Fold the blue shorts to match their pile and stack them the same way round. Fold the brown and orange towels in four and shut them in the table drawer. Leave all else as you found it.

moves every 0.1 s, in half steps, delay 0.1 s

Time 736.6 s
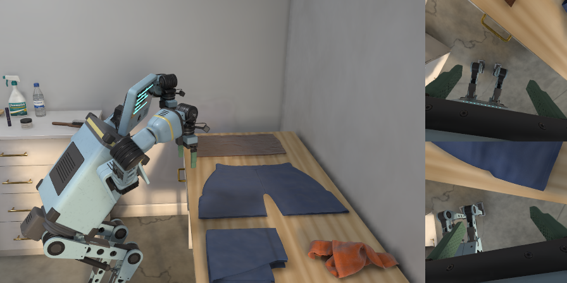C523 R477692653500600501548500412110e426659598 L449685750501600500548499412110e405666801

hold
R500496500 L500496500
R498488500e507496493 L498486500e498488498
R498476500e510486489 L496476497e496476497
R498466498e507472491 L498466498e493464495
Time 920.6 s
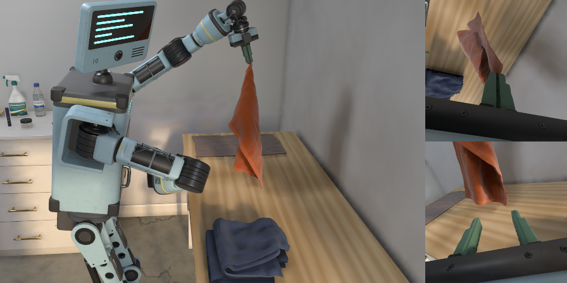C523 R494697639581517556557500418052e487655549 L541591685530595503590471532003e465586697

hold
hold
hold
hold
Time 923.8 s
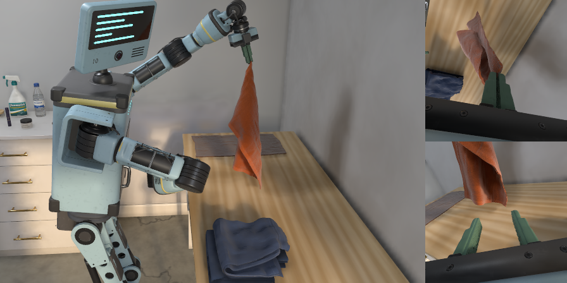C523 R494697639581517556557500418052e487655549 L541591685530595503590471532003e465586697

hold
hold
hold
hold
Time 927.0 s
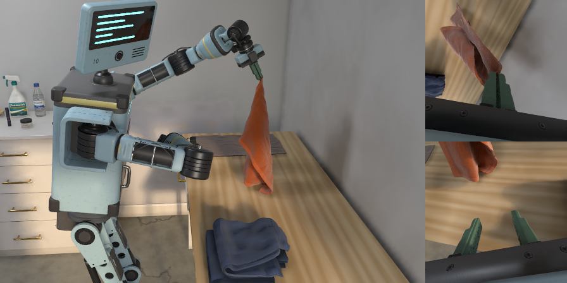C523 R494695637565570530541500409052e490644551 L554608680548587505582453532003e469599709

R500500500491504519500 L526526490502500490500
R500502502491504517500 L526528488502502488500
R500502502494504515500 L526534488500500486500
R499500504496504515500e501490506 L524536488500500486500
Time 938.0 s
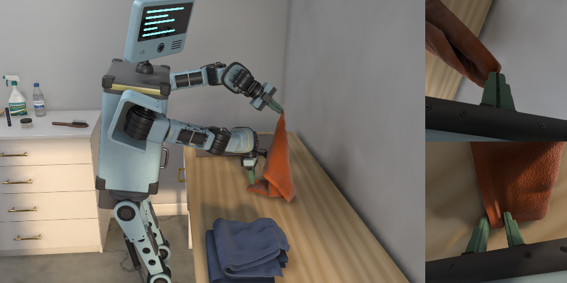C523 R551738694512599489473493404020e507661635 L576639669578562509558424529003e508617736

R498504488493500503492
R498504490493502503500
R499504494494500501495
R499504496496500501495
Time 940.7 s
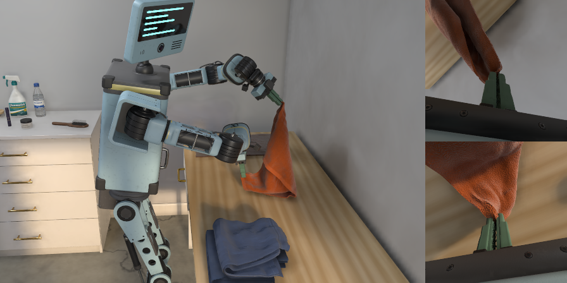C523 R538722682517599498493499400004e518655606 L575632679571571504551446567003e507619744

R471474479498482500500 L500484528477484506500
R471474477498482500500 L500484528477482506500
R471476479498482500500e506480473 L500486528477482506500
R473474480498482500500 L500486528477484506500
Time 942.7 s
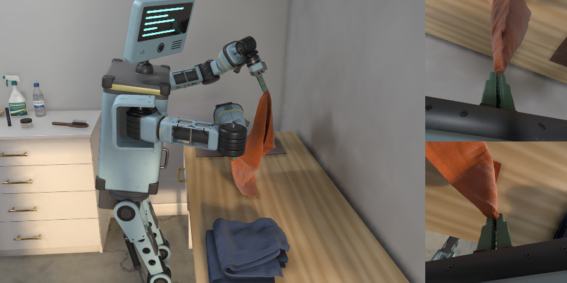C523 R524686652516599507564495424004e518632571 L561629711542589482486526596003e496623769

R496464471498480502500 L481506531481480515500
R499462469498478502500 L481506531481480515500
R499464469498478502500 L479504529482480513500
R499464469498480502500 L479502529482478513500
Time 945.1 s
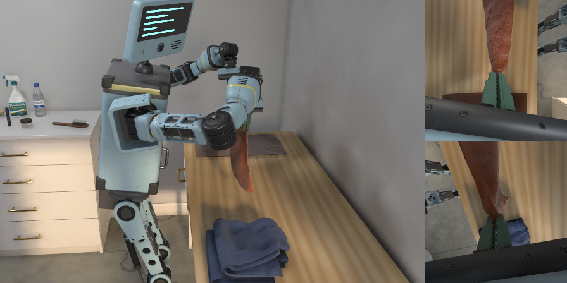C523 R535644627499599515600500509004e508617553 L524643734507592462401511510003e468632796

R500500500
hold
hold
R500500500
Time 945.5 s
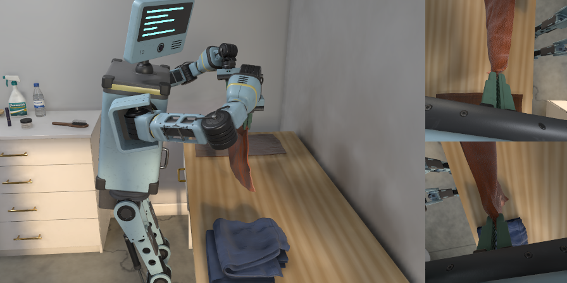C523 R535643627499599514600500510004e508617553 L524643734506592461401510509003e468632796

hold
hold
hold
hold
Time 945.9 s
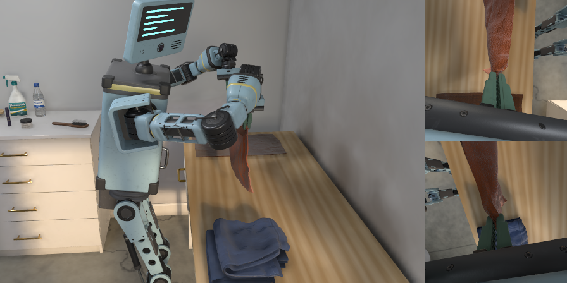C523 R535643627499599514600500510004e508617553 L524643734506592461401510509003e468632796

hold
hold
hold
hold
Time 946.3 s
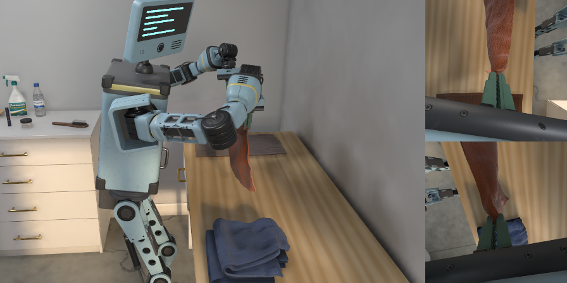C523 R535643627499599514600500510004e508617553 L524643734506592461401510509003e468632796

hold
B496501500
B484504500
B469509501
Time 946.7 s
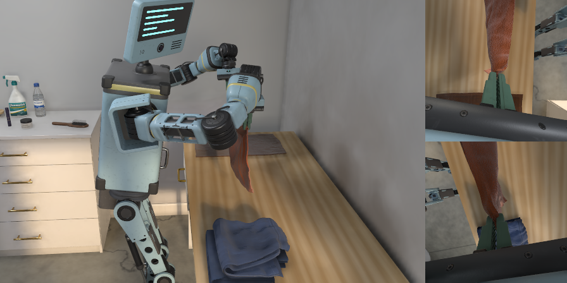C523 R534644627499599514600500510004e505617553 L524643734506592461401510509003e466632796

L488496502500498498500 B457513501
B453514501
B456513501
B467509501
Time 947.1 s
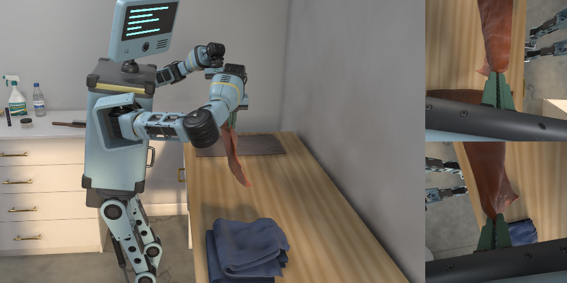C523 R514643631499599514600499510004e486617557 L503643738507592462401511508003e446632800

B484505500
hold
hold
hold
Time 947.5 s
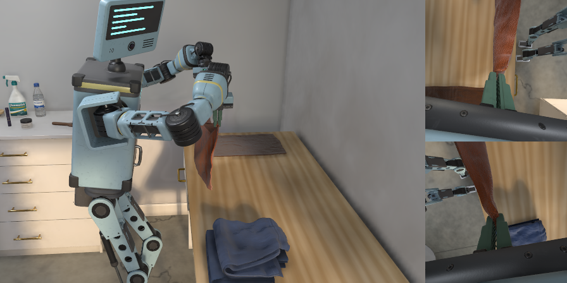C523 R508643632499599514600499510004e482617558 L497643739507592462401511508003e441632801

hold
R494496501500498500500
hold
hold
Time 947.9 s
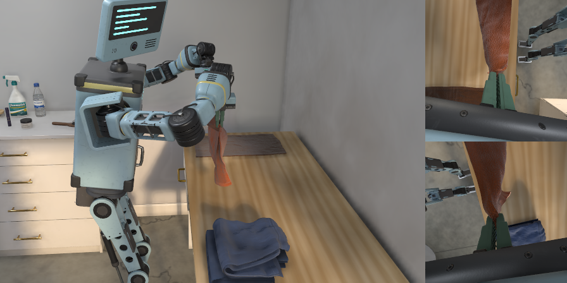C523 R508643632499599514599500511004e482617558 L497643739507592462401511508003e442632801

hold
hold
hold
R494512487 L493512493499492504500
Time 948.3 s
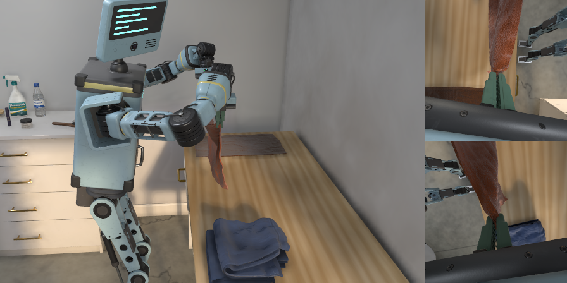C523 R509643633498599514599500511004e482617558 L498643739507592462401511508003e442632801

R490526474 L490526486499486508500
R487532468 L488532484498484510500
R485528467 L486530484498484510500
R485528467500500500500 L486530486498484510500
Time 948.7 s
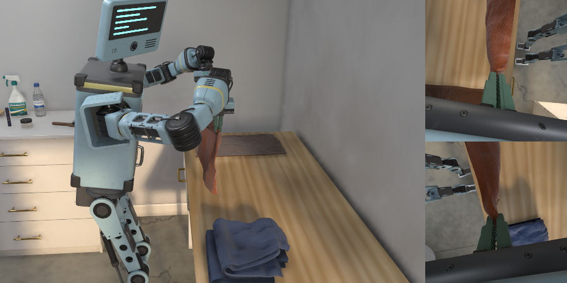C523 R507649627498599515599500510004e478621552 L496648737505592461400505499003e440634802

R486530472 L488530486499484508500
R491530482 L491528491
R495530493 L494528497500498502500
R496528499 L496530501
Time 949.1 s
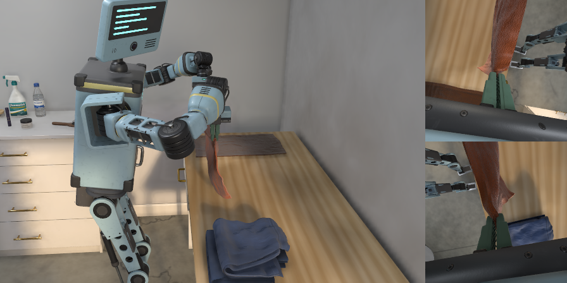C523 R504655622499599515599500510004e475624547 L493655734504592461400501490003e438636803

R496528501 L496530501
R496528499 L496528499
R498528500 L498526500
R512528500 L512528500
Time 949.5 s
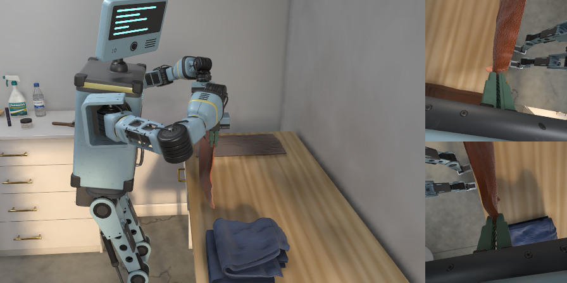C523 R503661622499599514599500510004e474627546 L493661734504592461400500490003e436638803

R528526502 L526528502
R536526504 L536526504
R536526504 L536526504
R534526503 L534526503500498500500
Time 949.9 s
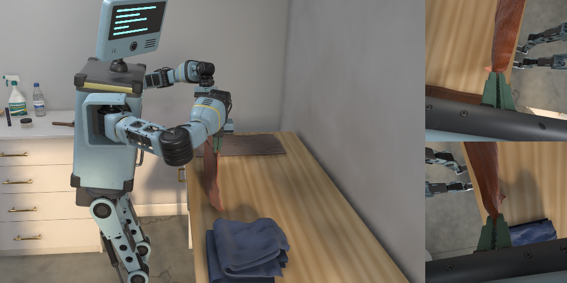C523 R509667623498599515599500510004e476630548 L498667735504592461400500490003e439641801

R534526503e509504509 L534526503
R536532504500500498500 L538530504
R540536502501500496500 L540538504500500498500
R540540502 L540542504501500496500
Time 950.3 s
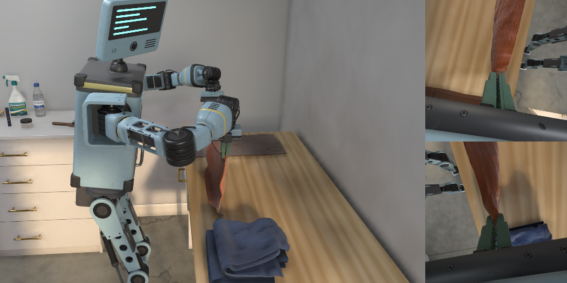C523 R517674624499599515599500510004e478632551 L506673736504592461401500490003e443644799

R542540505 L542540505
R540540504501500496500 L542538505501500496500
R540540504 L540540504
R540540502501498496500 L540540504501498496500
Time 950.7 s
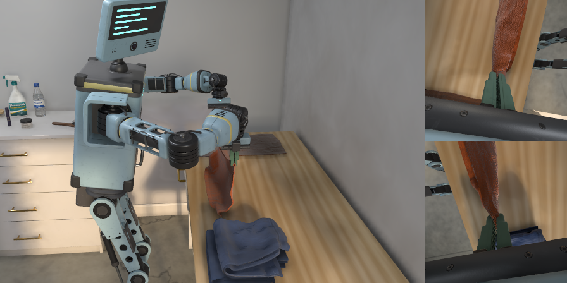C523 R526682625501599515599498510004e481636554 L515682736506592461400503490003e447648795

R542540505 L542540505
R542540505499500496500 L542540505
R542538505 L540540504501500496500
R540540502501500496500 L540542504
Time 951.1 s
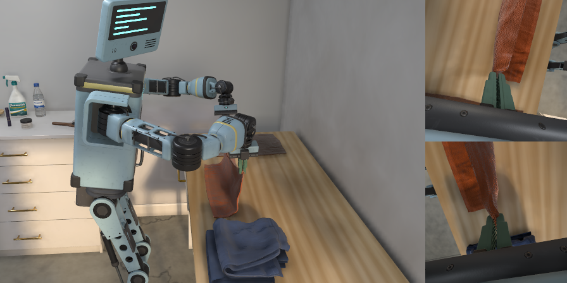C523 R535691626503599515599495510004e483640559 L524691737508592461401504490003e451651791

R540542504 L540542504
R540544502501500496500 L542542503501500496500
R540544504 L542544503
R542542505501500496500e514510528 L540544504
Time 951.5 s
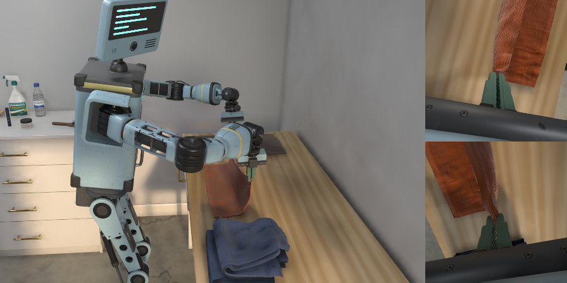C523 R544701626505599516599494510004e486644565 L533701738510592462401507490003e456655785

R542542505 L542542505501498496500
R542542505501500496500 L542542505
R540542504499498496500 L540544504501500496500
R540542502499498496500 L540544504
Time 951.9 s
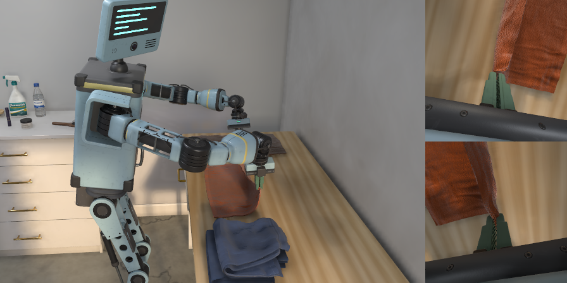C523 R553710627507598516599492510004e489647573 L542710739512592462401508490003e461658778

R538540504501500496500 L538542504501498496500
R524526502 L524524502
L508508501
hold
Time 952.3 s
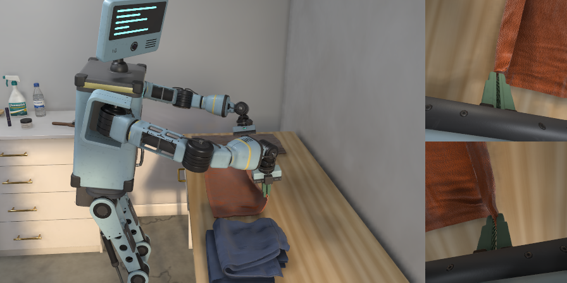C523 R559717628508598516599490510004e490650578 L549717740513592462401510489003e465659772

hold
hold
hold
hold
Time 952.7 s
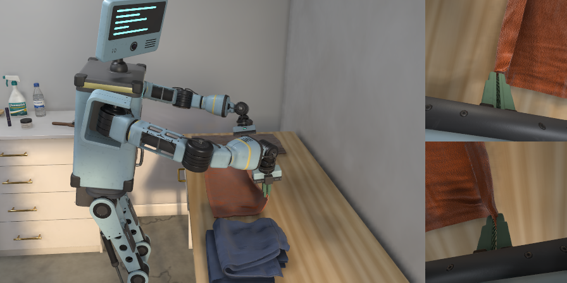C523 R559717628508598516599490510004e490650578 L548717740514592462401510489003e465659772

R488490496501500494500 L488490502501500494500
R477480490500500488500 L475480502502500488500
R472476487500500486500 L469476505502500486500
R471478491502500486500 L469476503500500488500
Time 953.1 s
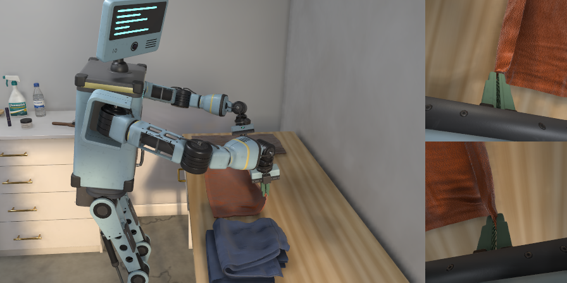C523 R556714627514598516598484510004e487649570 L545714740519591463402516490003e459659780

R471486493502500486500 L469484501500500488500
R468492495502498488500 L470492499502500488500
R466494495502498488500 L466494497502500486500
R466496495502500486500 L466494499500500486500
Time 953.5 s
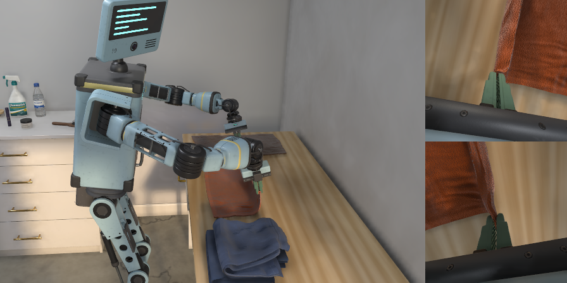C523 R549711625523596518596475510004e482648560 L538711740527589464404525490003e450659789

R464496494502500486500 L464494498500502486500
R466494497502500486500e477494466 L466494497500502488500
R466494495500500486500 L466494497502500488500
R466496495500500486500 L466496499502500486500
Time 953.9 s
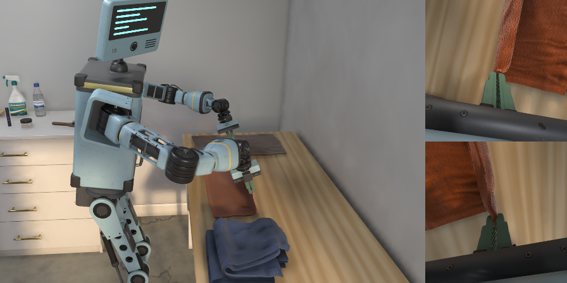C523 R541710624534592519593463510004e477648552 L530710739537586465407536491003e441659795

R466508495502500486500 L464506498502500484500
R464516496502500484500 L464514498500500484500
R464520496500500484500 L464520498500500484500e458496522
R464520496500500484500 L464520498500500484500
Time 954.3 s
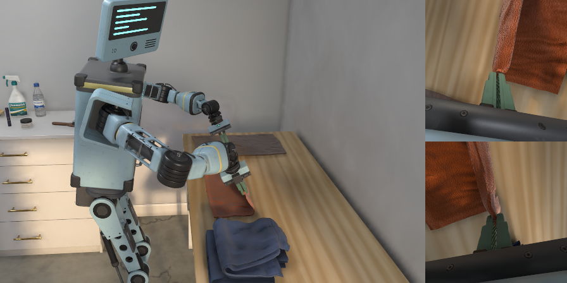C523 R534712623543588520589455509004e471650547 L523712739545582465411545491003e432659800

R464522496501500482500 L462520496502500484500
R462522496503500482500 L462520496502500484500
R464520496503500482500 L464520496500500484500
R466520497500500484500 L464520496500500484500
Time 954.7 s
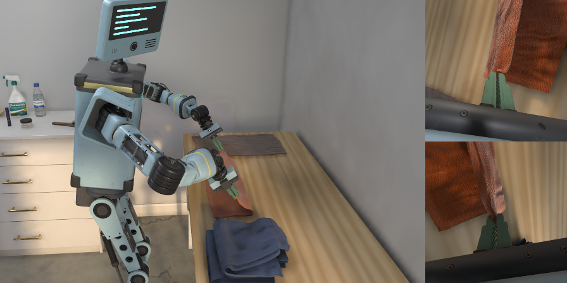C523 R526716622554582521582444508004e464654542 L515716738555576467417556492003e423660803

R470522497500498486500 L470522497502500486500
R474522496502500488500 L476522498502500488500
R476524496502500490500 L476524496502500490500
R478524499502500490500 L478524497502498490500
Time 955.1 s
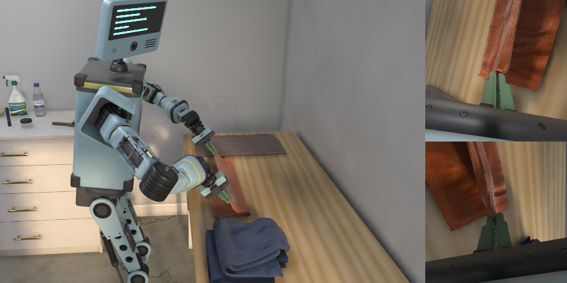C523 R519721622561576521577436508004e460658540 L508721738562571467423564493003e417662804

R478524499500500488500 L478524499500498490500e468524495
R478524499500500488500 L476524498500500490500e460528494
R478524499502500490500 L476524498502500490500e459530492
R478522499502500490500 L480522499502500490500e461530488
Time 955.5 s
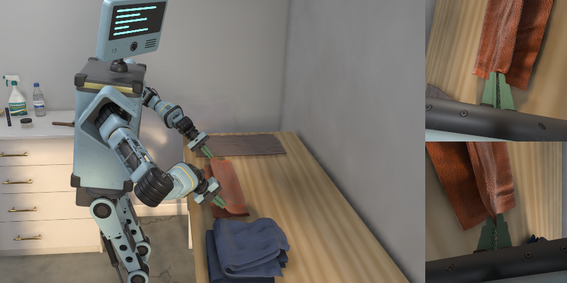C523 R515726621567571522571430507004e456662540 L503726737567566467428569493003e409667802

R482520497 L486520500501500492500e471526489
R490516498 L490518500e481518491
R494516499 L492516499e487516492
R496512499 L496510499e489512492
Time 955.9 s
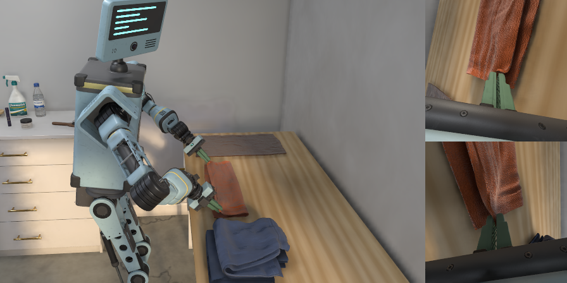C523 R512730621569568522569428507004e454664540 L500730737570564468431572493003e404672800

R494510499 L496510499e495508495
Le498502498
hold
hold
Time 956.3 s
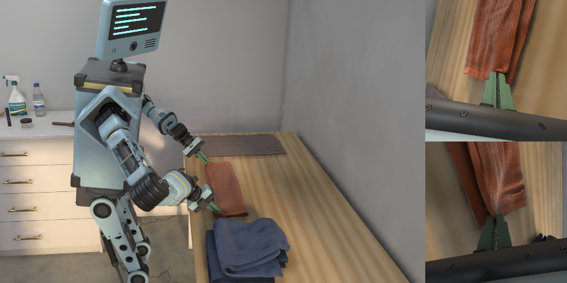C523 R511732621569569522569428507004e454665540 L500731737570564468431572493003e404673800

R496504499 L494504501500500502500
R490506498500500502500 L490506500e490506498
R486506498 L486506498500500502500e486510496
R488506498500500502500 L488506498e486508496
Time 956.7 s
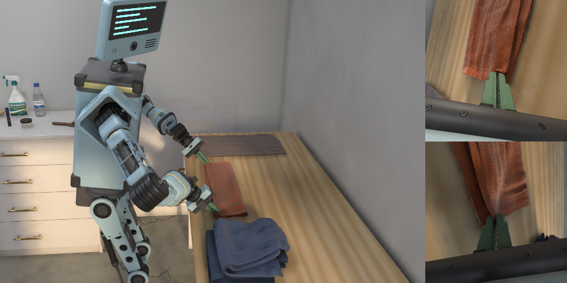C523 R509733620568570522570429507004e453665539 L498733736569565468430571493003e402674800

R494502501 L494502499500500502500e492502497
hold
hold
hold
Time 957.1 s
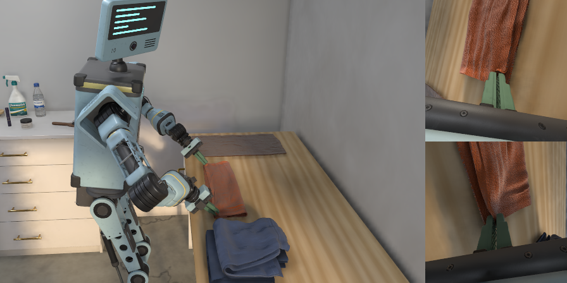C523 R508733621568570522571430507004e453665540 L497733736568565467429570493003e401674799

R496498499500500502512 L496496501502500502513
R494494499499500504526 L494494501501500504527e496500501
R490490496499500506500 L490492500499500504500e491498503
R488488496499500506514 L486490500499500506511e491494505
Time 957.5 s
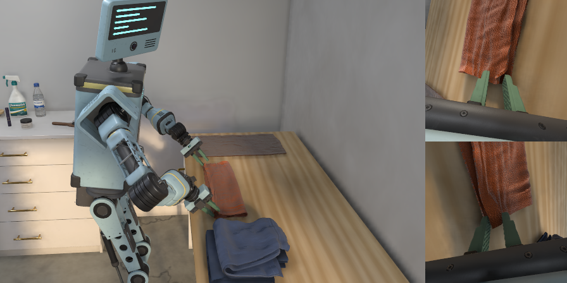C523 R507732620566572522573432507030e453664539 L496732736567567468428569493029e400673800

R485480496499500508500 L482480499499500508500e491490507
R480474497498500510505 L480474497498500510505e493488507
R480472499500500512500 L480474497498500512500e498482510
R484470498500500512500 L484470500498500514500
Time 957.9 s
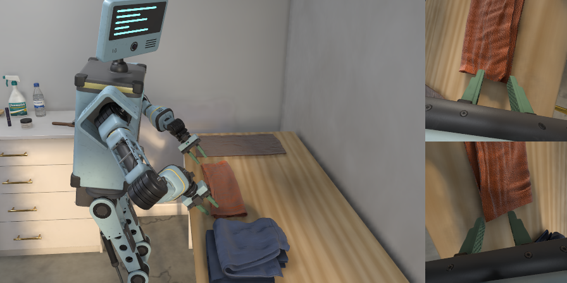C523 R503727620561577521577437508041e453660537 L491727736562571467423563492040e399670801

R494468499497500520500 L494466499499500520500
R506462501496500528500 L507460497498500526500
R512456502497500532500 L513456496497500530500
R512456502497502532500 L511456496497500532503
